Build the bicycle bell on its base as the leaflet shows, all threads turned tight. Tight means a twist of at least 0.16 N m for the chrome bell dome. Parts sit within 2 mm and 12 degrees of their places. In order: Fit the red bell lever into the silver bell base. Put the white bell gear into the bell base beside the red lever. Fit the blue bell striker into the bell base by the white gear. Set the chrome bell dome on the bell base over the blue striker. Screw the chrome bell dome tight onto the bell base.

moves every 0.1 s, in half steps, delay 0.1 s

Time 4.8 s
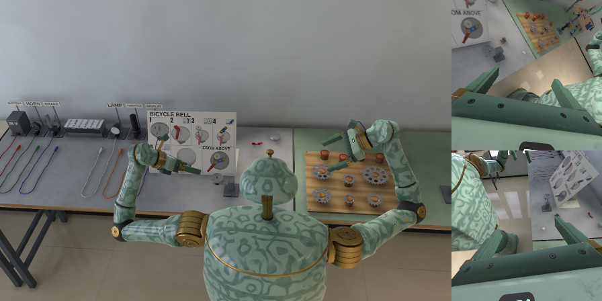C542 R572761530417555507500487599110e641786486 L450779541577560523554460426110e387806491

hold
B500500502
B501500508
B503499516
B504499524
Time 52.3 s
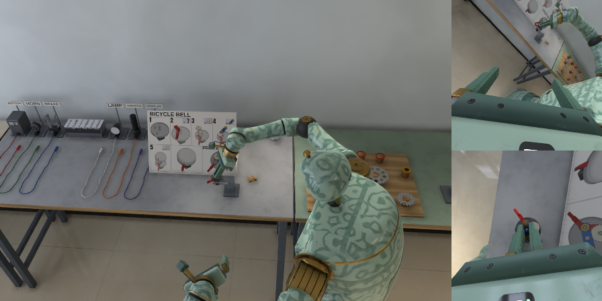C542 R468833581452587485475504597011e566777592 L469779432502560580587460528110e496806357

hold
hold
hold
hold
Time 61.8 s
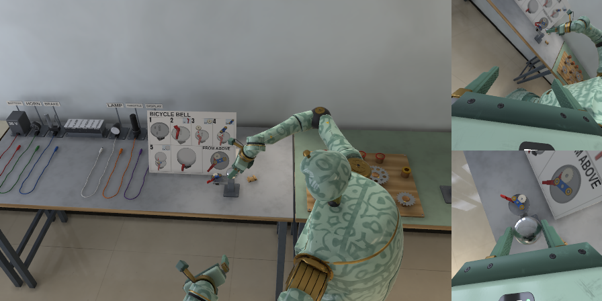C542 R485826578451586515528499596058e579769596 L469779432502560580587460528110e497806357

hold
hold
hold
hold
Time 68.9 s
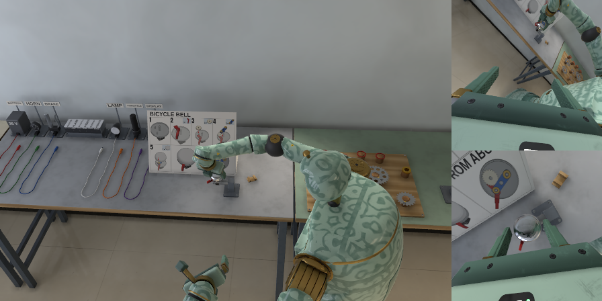C542 R469831582515593535593499463066e532773562 L469779432502559580587460528110e497806357

R501508498452458513500
R501520498453458509500
R502518501465460504500
R502510501485460502486
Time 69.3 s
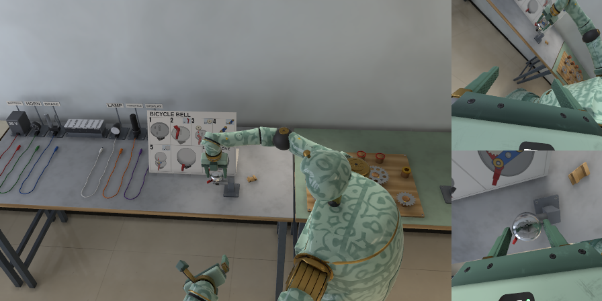C542 R469833581501600504600499494066e541776574 L469779432502560580587460528110e497806357

R501502498497502501500
R501498498500566500500
R500498500500606500500
R502500501500616500500
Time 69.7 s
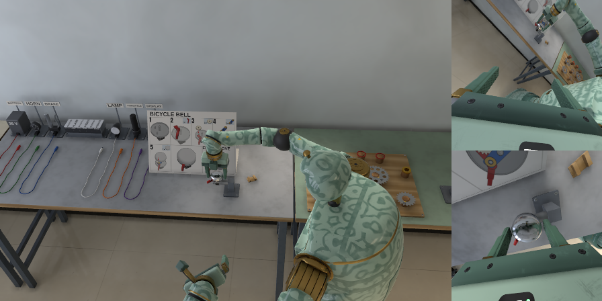C542 R469834581500600500596500472066e542777575 L469779432502560580587460528110e497806357

R502498501500616500500
R502498501501616498500
R502498501501618498500
R500498500500618500500
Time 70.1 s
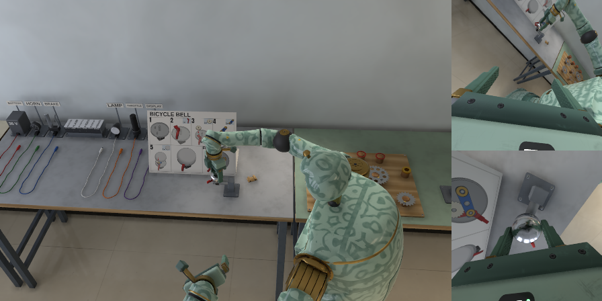C542 R469834581500600500539500408058e542779575 L469779432502560580587460528110e497806357

R500498500502606501500
R502498501502592501500
R500498500502580501510e499520497
R502498501500520500508
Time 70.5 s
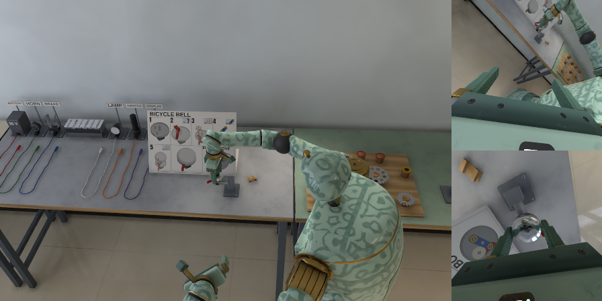C542 R469834581500600500464500407058e542781575 L469779432502560580587460528110e497806357

R502498501500440500500
R500500500500396500500
R499500497500384500500e500496500
R501500498500382500500
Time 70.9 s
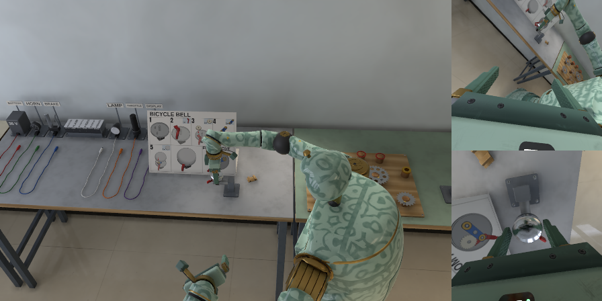C542 R469834581500600500508500400066e541781574 L469779432502560580587460528110e497806357

R503498499500382500500
R500498500500384500500
R500498500500384500500
R501498498500382500500
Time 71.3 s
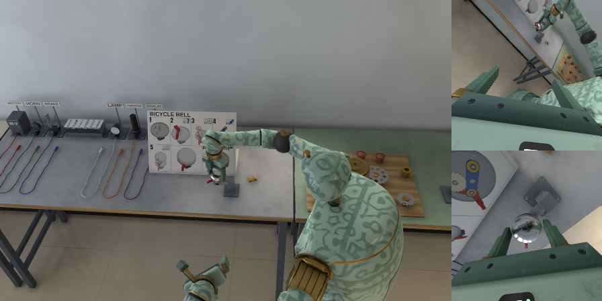C542 R469834581500600500583500444066e541780574 L469779432502560580587460528110e497806357

R500498500499386502486
R502500501500454500500
R502500501500550500500
R502500501500604500500
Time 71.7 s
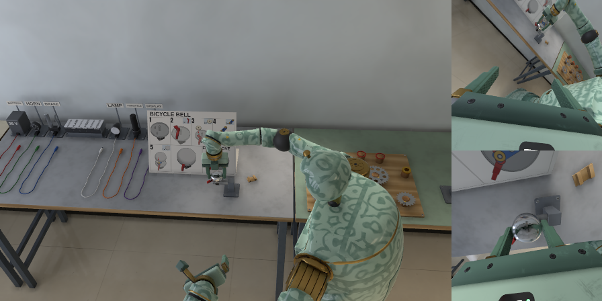C542 R469834581500600500600500497058e541778575 L469779432502560580587460528110e497806357

R502498501500616500500
R502498501500618500493
R502498501502618501504
R502498501500616500500
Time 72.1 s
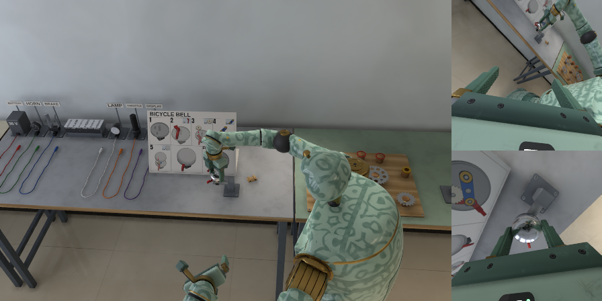C542 R469834581500600500556500417058e542780575 L469779432502560580587460528110e497806357

R502498501500618500500
R502498501501618498500e497518493
R502498501500614500510
R502498501502546501508
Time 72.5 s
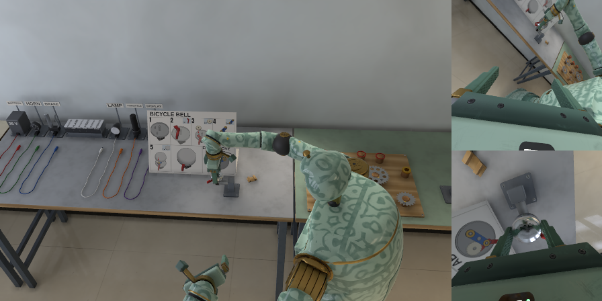C542 R469834581500600500471500404068e541783574 L469779432502560580587460528110e497806357

R501500498500450500500
R499500497500396500500
R501500498500382500500
R503498499500382500500
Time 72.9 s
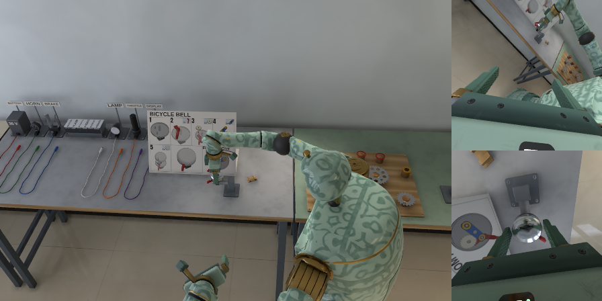C542 R469834581500600500497500400066e542783574 L469779432502560580587460528110e497806357

R500498500500384500500
R500498500500384500500
R500500500498384499500
R502500501500384500500
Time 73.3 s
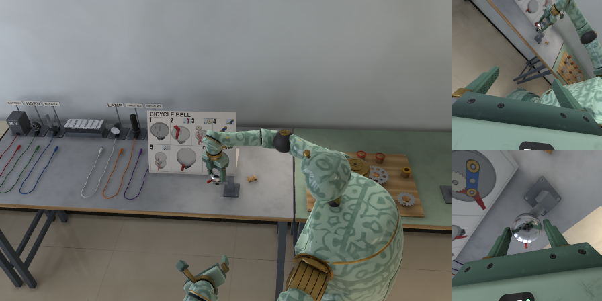C542 R469834581500600500583500444066e542780575 L469779432502560580587460528110e497806357

R501498498500386500486
R501498498500454500500
R501498498500548500500
R501498498500602500500
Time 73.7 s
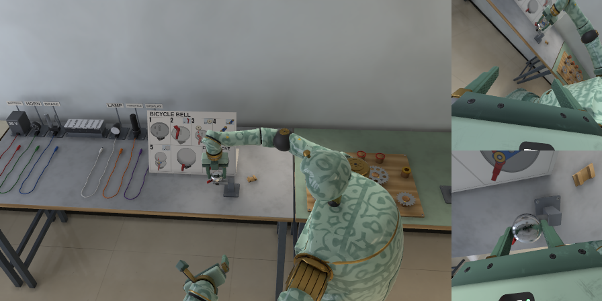C542 R469834581500600500600500490057e542778575 L469779432502560580587460528110e497806357

R500498500500616500494
R500498500500618500500
R500498500500618500500
R500498500500618500500
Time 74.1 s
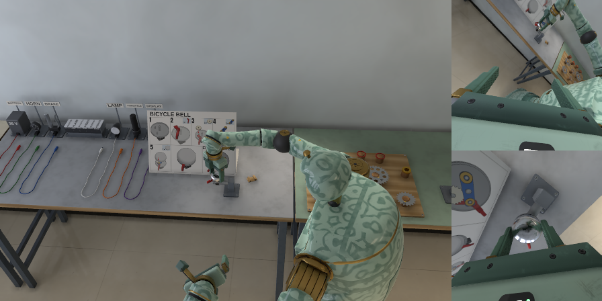C542 R469834581500600500556500417057e541780574 L469779432502560580587460528110e497806357

R500498500502616501500e498516499
R500498500502616501500
R500498500502616501500
R500498500500582500500
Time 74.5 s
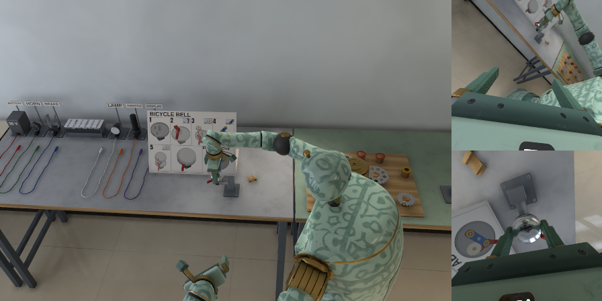C542 R469834581500600500471500404057e542783574 L469779432502560580587460528110e497806357

R499498502500534500500
hold
hold
R500500500500500500500
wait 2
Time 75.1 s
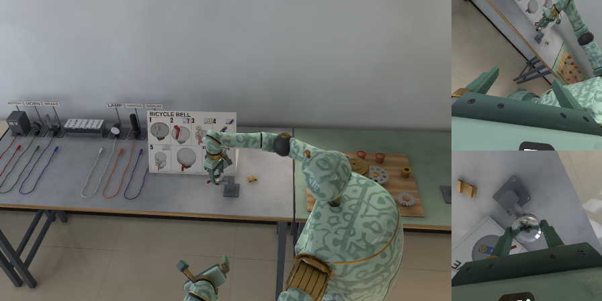C542 R469834581500600499447499415057e542784574 L469779432502560580587460528110e497806357

hold
hold
R500500500500500500500
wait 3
R500498500500448500510
R500498500500398500509
R502498501500382500500
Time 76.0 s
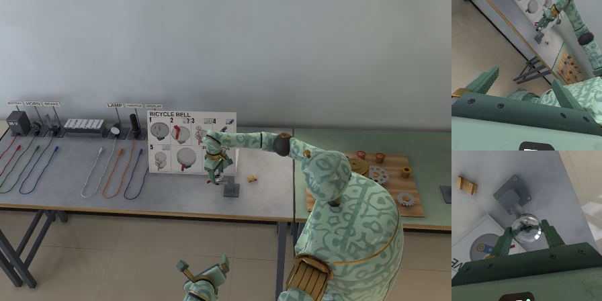C542 R469834581500600499460499408068e541783574 L469779432502560580587460528110e497806357

R503498499500382500500
R501498498500382500500
R500498500500384500500
R500500500500384500500
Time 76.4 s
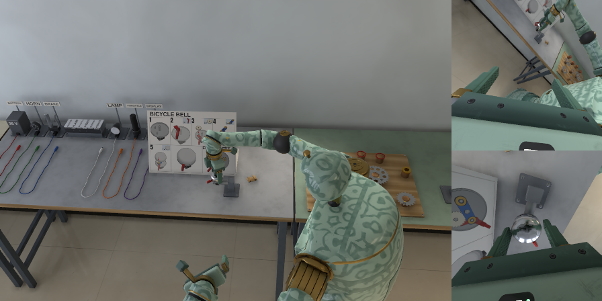C542 R469834581500600500547500412066e541780574 L469779432502560580587460528110e497806357

R502500501500384500500
R502498501499382502500
R501498498500400500485
R501498498500482500500
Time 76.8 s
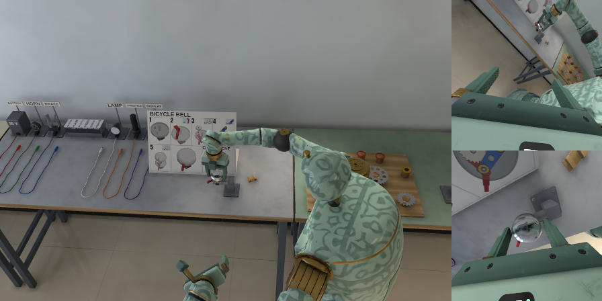C542 R469834581500600500598500481066e542778575 L469779432502560580587460528110e497806357

R501498498500570500500
R503498499500610500500
R503498499500618500500
R503498499500618500500
